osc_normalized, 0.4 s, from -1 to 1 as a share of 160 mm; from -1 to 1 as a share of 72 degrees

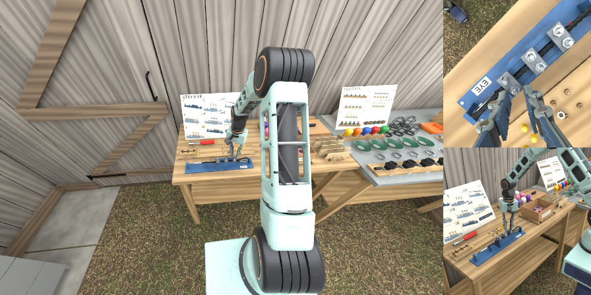R 544 -14 80, 1 0 -100, 49 87 1, 22. Base. Camera 0 126 725, 68 -8 -73, -12 -99 0

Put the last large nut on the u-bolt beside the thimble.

[0.001, 0.000, 0.056, 0.000, 0.000, 0.000, 0.73, 0.000, 0.000, 0.000]
